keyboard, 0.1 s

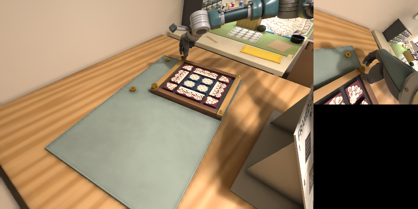R 150 456 894, 0 100 4, -11 -4 99, 28, tips 14 26 124, 24 70 125, 6 69 125, -10 42 58, -22 41 53. Base. Camera 522, 2 66 75, 100 -3 0

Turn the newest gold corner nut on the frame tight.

> q10 z3 ring 0 0 2 little 0 0 1
